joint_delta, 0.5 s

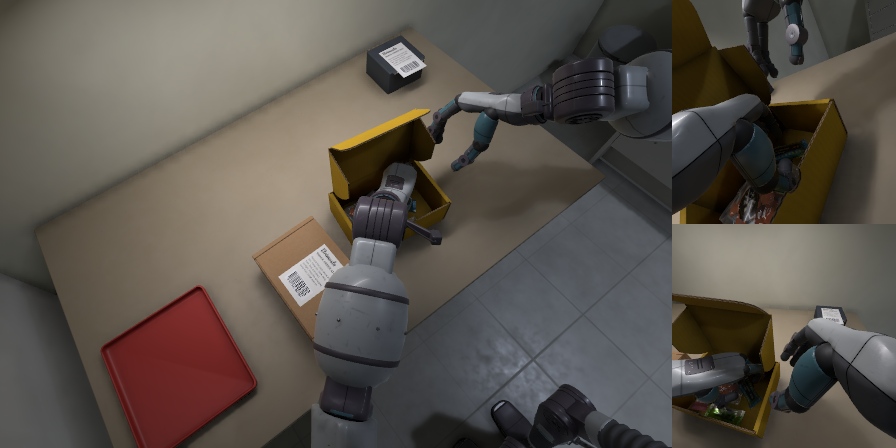R joints 67 54 -53 123 40 -63 83, 680 -124 148, 7 50 -86, 98 -19 -3, 61, tips 22 17 153, 30 99 155, 6 99 155. L joints 57 32 -47 106 47 -54 -1, 696 -20 31, 14 -19 -97, -61 75 -24, 26, tips 24 -25 133, 25 -89 135, 9 -55 93. Torso joints 470. Base. Camera 413 335 776, 38 -24 -89, -61 -79 -4

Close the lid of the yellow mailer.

R500500500500500500500501t500500500i500500501m500499500 L527542528590525405561498t500499500i500500500m500500500 B500500500
